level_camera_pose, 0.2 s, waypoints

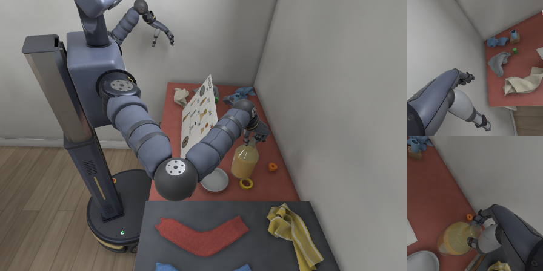R 236 573 588, 0 100 0, 85 0 53, 27, tips 15 28 124, 23 69 125, 7 70 125, -10 43 56, -22 42 51. L -205 491 1297, 0 100 0, -90 0 -43, 96, tips 15 12 123, 21 -106 124, 4 -106 125, -13 -107 122, -28 -104 102. Base. Camera 1572, 6 69 72, 100 -8 0
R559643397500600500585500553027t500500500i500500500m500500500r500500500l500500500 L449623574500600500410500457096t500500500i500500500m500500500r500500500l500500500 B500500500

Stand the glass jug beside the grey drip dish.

R554642394500600500585500553012t504541479i498476491m499479490 L448623574500600500410500457096
